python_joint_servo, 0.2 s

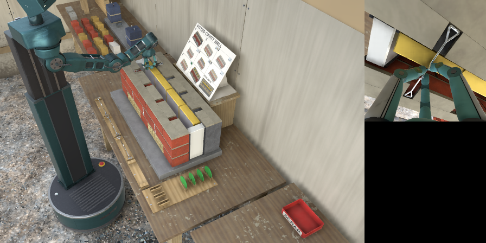R joints -82 59 52 40 -99 111, 88 586 1029, 0 1 -100, 95 -30 0, 10, tips 0 -6 152, 15 9 153, -15 8 153. Torso joints 711. Base. Camera 1514 -551 2245, -51 52 -68, 71 70 0
arm.servo_j([-1.436, 1.029, 0.906, 0.699, -1.733, 1.932])
arm.gripper.move(0.010)
arm.move_thumb(0.000, -0.006, 0.152)
arm.move_index(0.015, 0.009, 0.153)
arm.move_middle(-0.015, 0.008, 0.153)
torso.move(0.711)
base.move(0.000, 0.000, 0.000)

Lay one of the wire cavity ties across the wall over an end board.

arm.gripper.move(0.022)
arm.move_thumb(0.000, -0.021, 0.152)
arm.move_index(0.026, 0.015, 0.152)
arm.move_middle(-0.026, 0.014, 0.152)
